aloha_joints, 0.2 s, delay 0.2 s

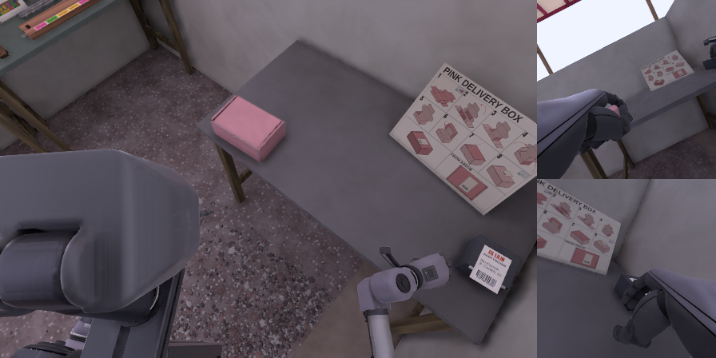R joints -18 23 109 -36 -71 94, 387 -505 880, 32 -27 -91, 25 -90 36, 37, tips 15 21 124, 23 73 125, 5 73 125, -13 74 122, -34 74 109. L joints -15 27 104 -92 41 122, 421 177 914, 31 -47 -83, -71 47 -53, 0, tips 33 -78 95, 26 -110 121, 5 -40 64, -11 -37 59, -27 -36 55. Torso joints 482. Base. Camera 138 -131 1810, 46 11 -88, 11 -99 -6
[-0.259, 0.471, 1.817, -1.607, 0.720, 2.135, 0.00, 0.033, -0.078, 0.095, 0.026, -0.110, 0.121, 0.005, -0.040, 0.064, -0.011, -0.037, 0.059, -0.027, -0.036, 0.055, -0.313, 0.405, 1.897, -0.627, -1.248, 1.647, 0.39, 0.015, 0.021, 0.124, 0.023, 0.073, 0.125, 0.005, 0.073, 0.125, -0.013, 0.074, 0.122, -0.034, 0.074, 0.109, 0.482, 0.000, 0.000, 0.000]

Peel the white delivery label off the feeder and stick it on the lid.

[-0.259, 0.471, 1.817, -1.607, 0.719, 2.135, 0.00, 0.034, -0.078, 0.095, 0.027, -0.111, 0.121, 0.005, -0.040, 0.064, -0.011, -0.037, 0.059, -0.027, -0.036, 0.055, -0.459, 0.509, 1.748, -0.973, -1.134, 2.025, 0.39, 0.015, 0.020, 0.124, 0.023, 0.073, 0.125, 0.005, 0.074, 0.125, -0.014, 0.073, 0.122, -0.034, 0.074, 0.109, 0.482, 0.000, 0.000, 0.000]
